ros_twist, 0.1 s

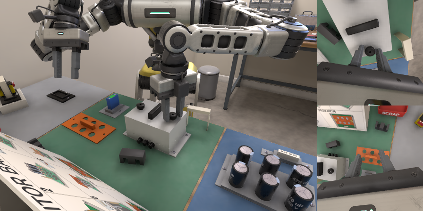R 434 -204 197, 46 3 -89, 1 -100 -2, 45. L 436 106 101, 0 0 -100, -68 74 0, 33. Base. Camera 863 171 408, -82 -20 -54, -22 97 -2

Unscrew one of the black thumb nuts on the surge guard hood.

right_twist: {linear: {x: 0.000, y: 0.000, z: 0.000}, angular: {x: 0.00, y: 0.00, z: 0.00}}
right_gripper: {position: 0.045}
left_twist: {linear: {x: 0.000, y: 0.000, z: 0.000}, angular: {x: 0.00, y: 0.00, z: -2.06}}
left_gripper: {position: 0.033}
cmd_vel: {linear: {x: 0.000, y: 0.000}, angular: {z: 0.00}}
